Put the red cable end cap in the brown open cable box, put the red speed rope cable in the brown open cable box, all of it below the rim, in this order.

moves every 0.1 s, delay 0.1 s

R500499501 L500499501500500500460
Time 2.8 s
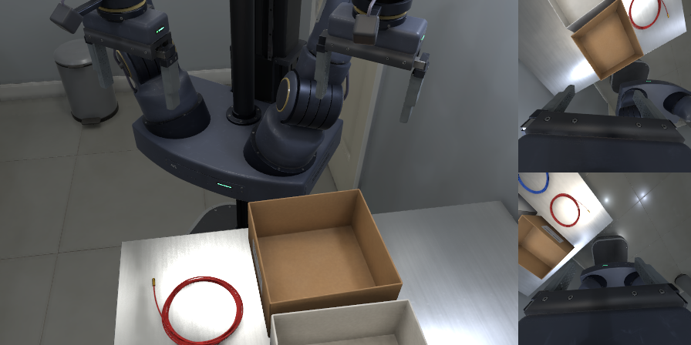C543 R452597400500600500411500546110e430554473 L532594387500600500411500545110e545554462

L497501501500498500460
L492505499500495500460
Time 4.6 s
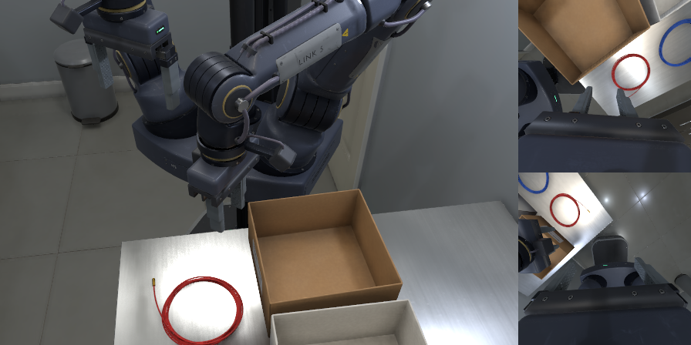C543 R452597400500600500411500546110e430554473 L483637372500600500454500411045e546561419

L482540496500477500500e489513471
L487539497499483501500e491513475
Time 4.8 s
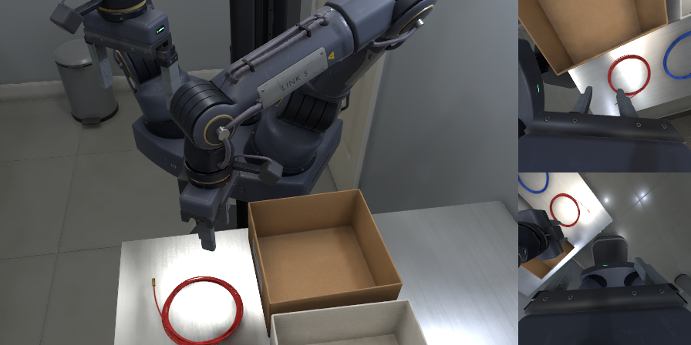C543 R452597400500600500411500546110e430554473 L479646370501600501472501404045e543563412

L492534498499490501500
L495529500
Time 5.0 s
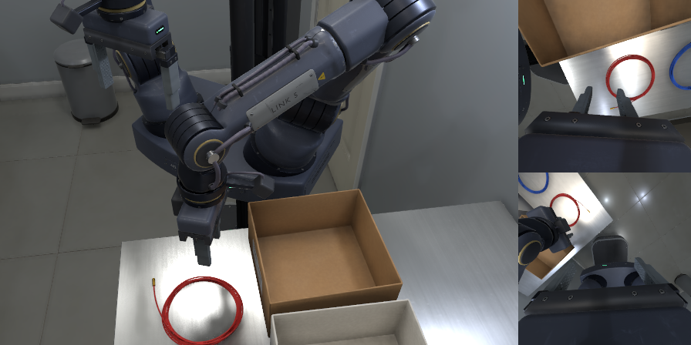C543 R452597400500600500411500546110e430554473 L476654370500600500483500402045e541566406

L497521501
L499514501
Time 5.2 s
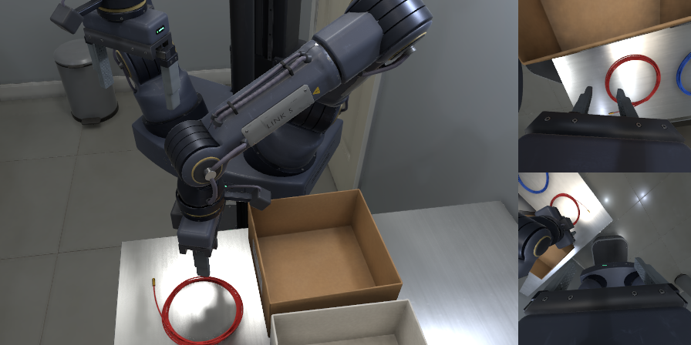C543 R452597400500600500411500546110e430554473 L475659370500600500484500401045e539568403

L500508501
L500504501
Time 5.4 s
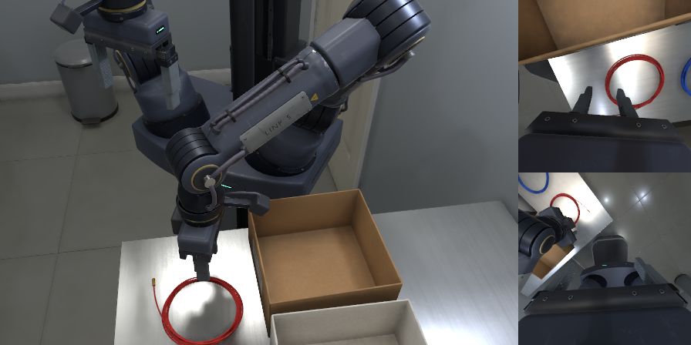C543 R452597400500600500411500546110e430554473 L475662370500600500484500401045e538569401

hold
L500499501
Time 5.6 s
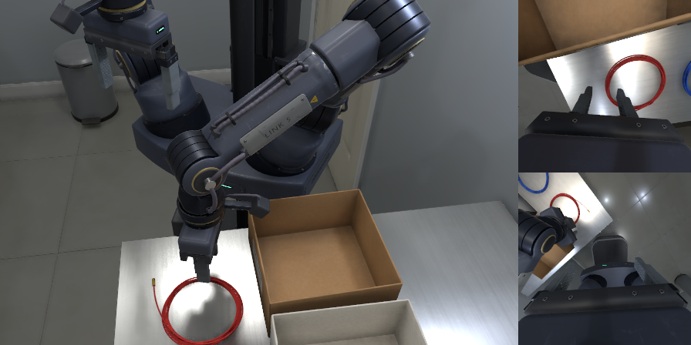C543 R452597400500600500411500546110e430554473 L475663369500600500484500401045e538569401

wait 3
L500498502
hold
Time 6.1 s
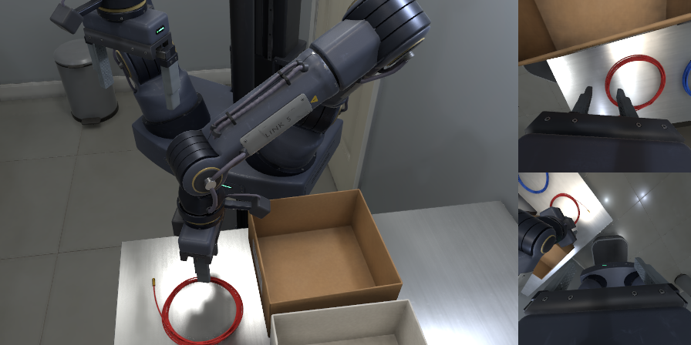C543 R452597400500600500411500546110e430554473 L475663370500600500484500401045e538569401

hold
hold
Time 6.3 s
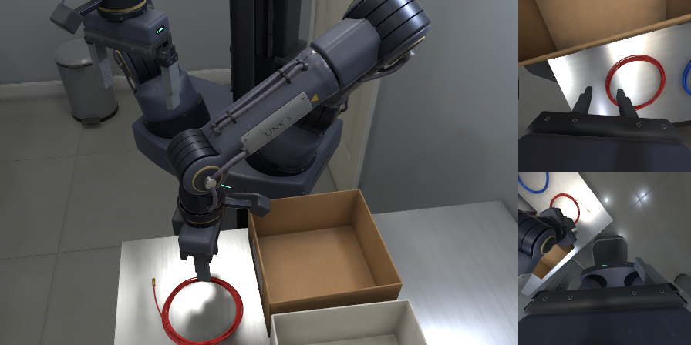C543 R452597400500600500411500546110e430554473 L476662370500600500484500401045e538569401

L499500501
L499502499
L499503498
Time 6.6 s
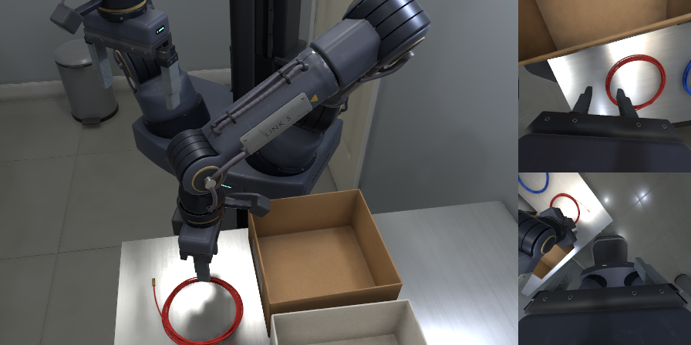C543 R452597400500600500411500546110e430554473 L475663370500600500484500401045e538569401

L500504497
L499504497
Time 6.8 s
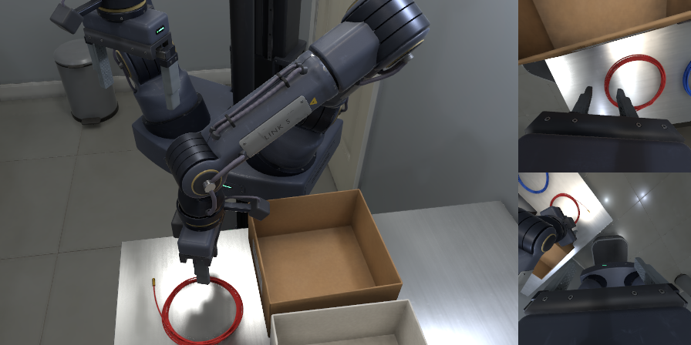C543 R452597400500600500411500546110e430554473 L475663369500600500484500401045e538570400

L499504497
L499503497
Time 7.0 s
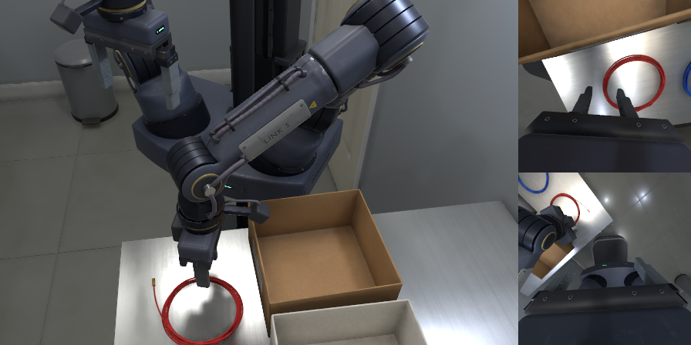C543 R452597400500600500411500546110e430554473 L475665368500600500484500401045e538570400

L500503497
L500504498
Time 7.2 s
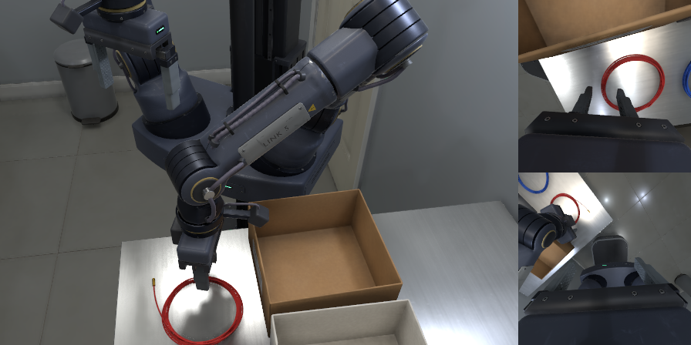C543 R452597400500600500411500546110e430554473 L475665367500600500484500401045e537571399

L500505500
L500505501
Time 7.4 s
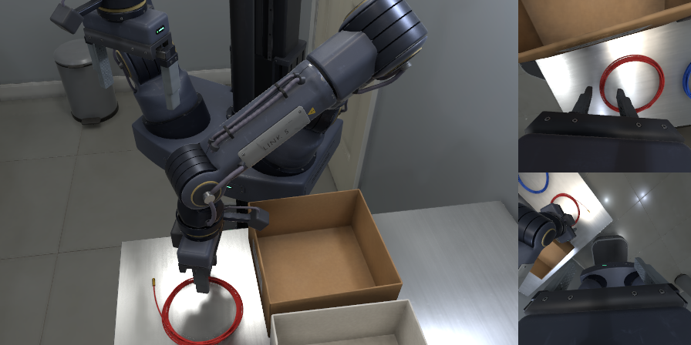C543 R452597400500600500411500546110e430554473 L475667367500600500484500401045e537571398

L500505501
L499505501
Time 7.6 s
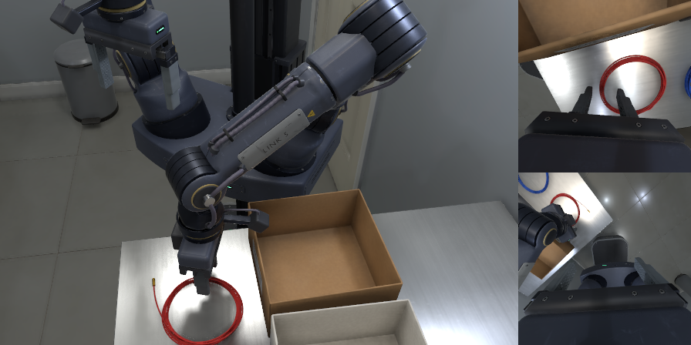C543 R452597400500600500411500546110e430554473 L475668367500600500484500401045e537572398

L499505501
L500505501
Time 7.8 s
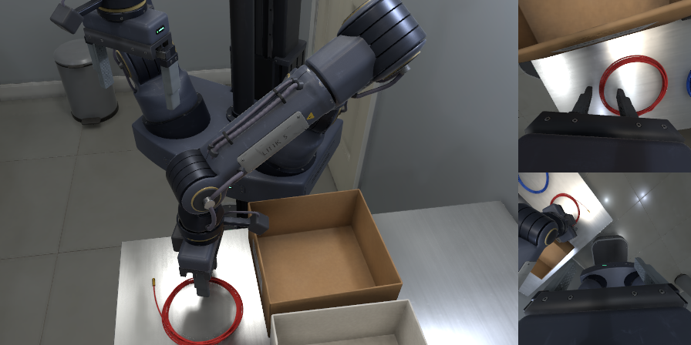C543 R452597400500600500411500546110e430554473 L475669367500600500484500401045e537572397

L500505501
L500505501
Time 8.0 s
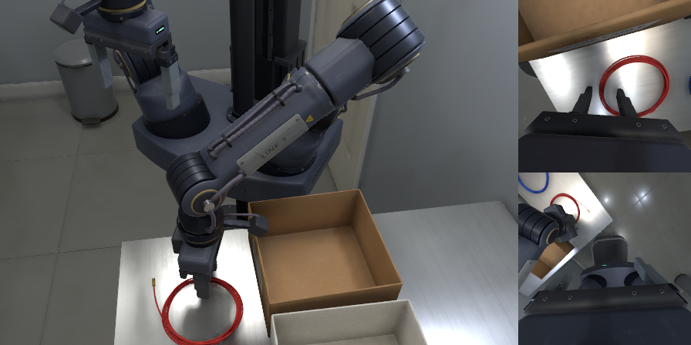C543 R452597400500600500411500546110e430554473 L475670367500600500484500401045e536572397

L500504501
L500499501
hold
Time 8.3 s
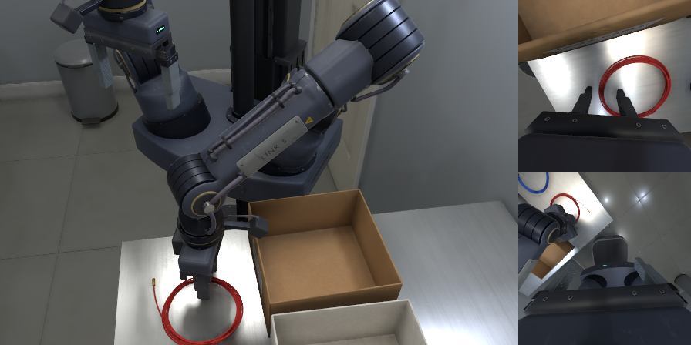C543 R452597400500600500411500546110e430554473 L475671367500600500484500401045e536573396

hold
hold
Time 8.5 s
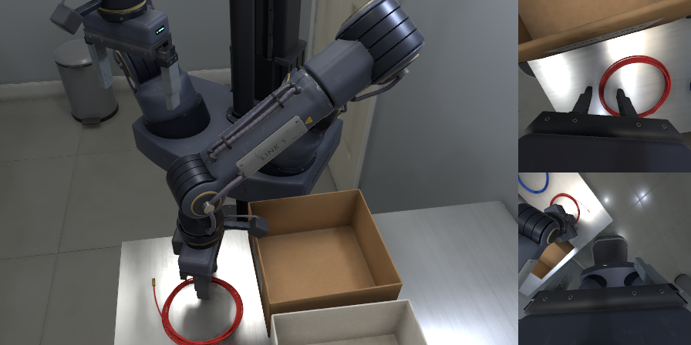C543 R452597400500600500411500546110e430554473 L475671367500600500484500401045e536573396

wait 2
L500499501500499500460
L500500501500499499460
L500500501500500499460
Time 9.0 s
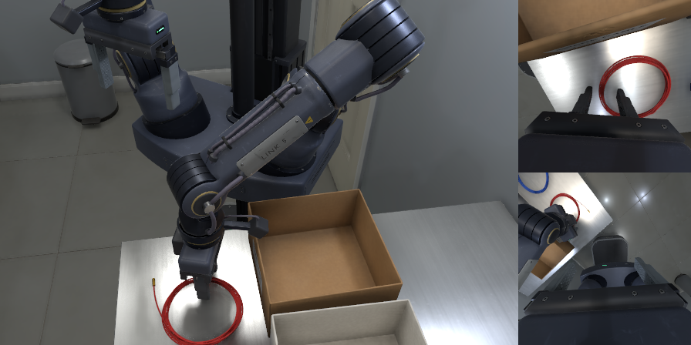C543 R452597400500600500411500546110e430554473 L475671367500600500484500401045e536573396

hold
hold
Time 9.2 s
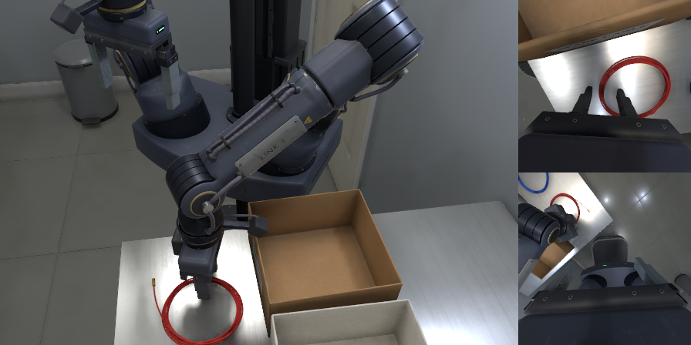C543 R452597400500600500411500546110e430554473 L475671367501600500485500401045e536573396

L500500502500500500466
hold
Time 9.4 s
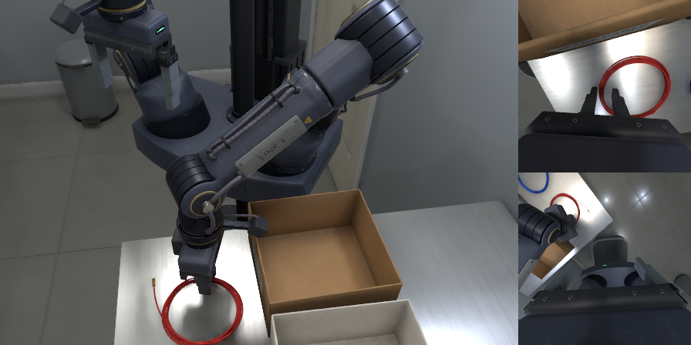C543 R452597400500600500411500546110e430554473 L475671367500600500484500401019e536573396

hold
hold
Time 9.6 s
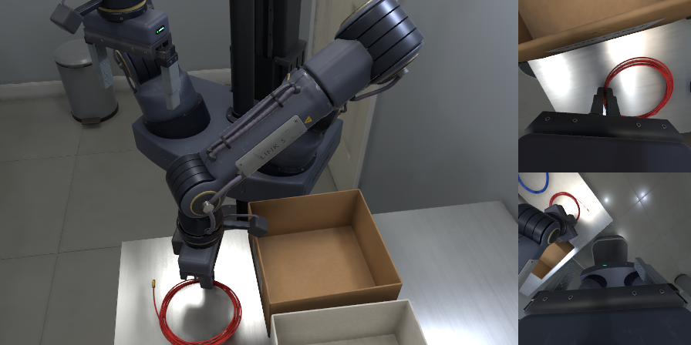C543 R452597400500600500411500546110e430554473 L475671367500600500484500401003e536573396

hold
hold
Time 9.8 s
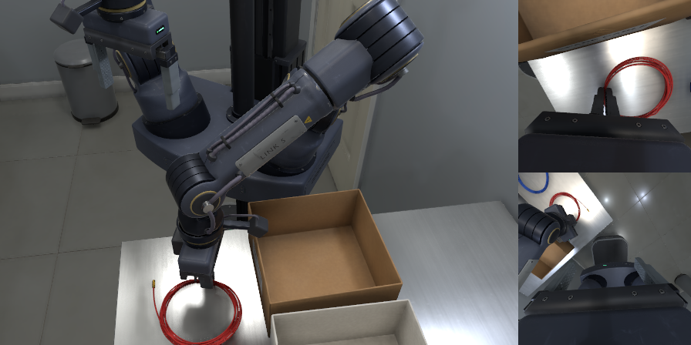C543 R452597400500600500411500546110e430554473 L475671367501600500484500401003e536573396

hold
L500492501
L500482500500500501500
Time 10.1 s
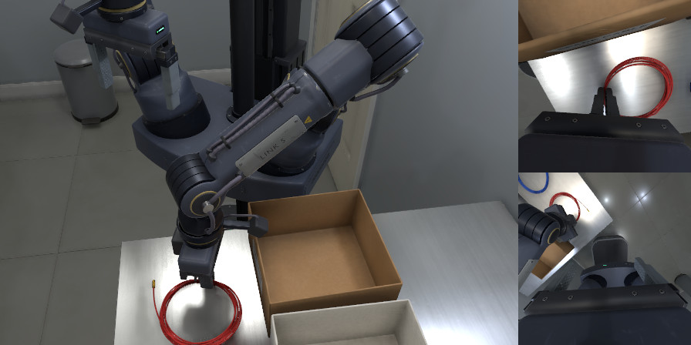C543 R452597400500600500411500546110e430554473 L475670367501600500484500401003e536573396

L499469497
L499461495
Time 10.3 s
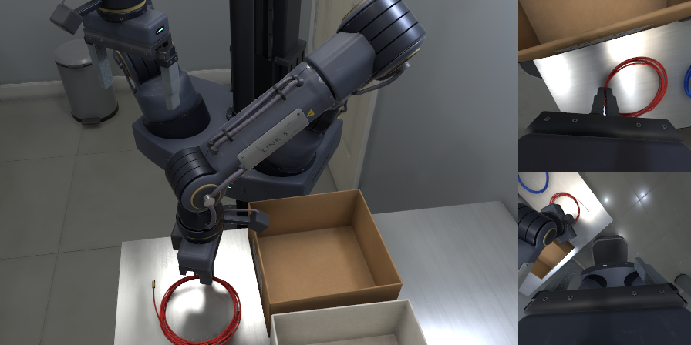C543 R452597400500600500411500546110e430554473 L475664366500600500485500401003e537570399

L498455491
L498451488e502495507
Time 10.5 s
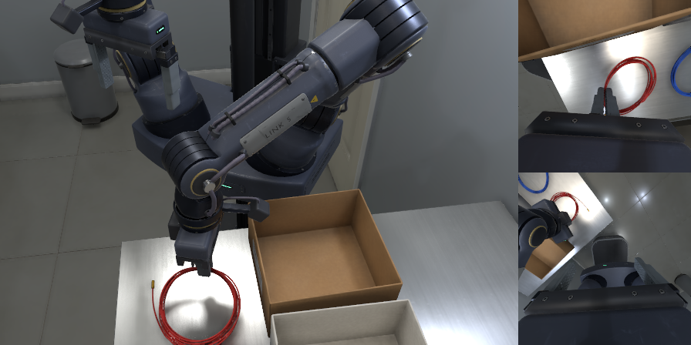C543 R452597400500600500411500546110e430554473 L475657365499600500484500401003e537569401

L497450488
L498448490
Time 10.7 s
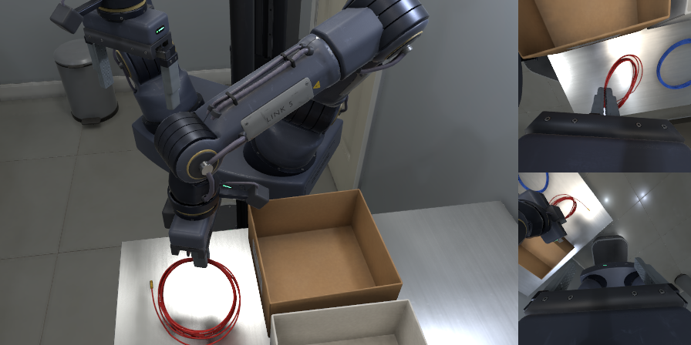C543 R452597400500600500411500546110e430554473 L474647362499600500484500401003e538568403

L498447493
L499446495500502499500
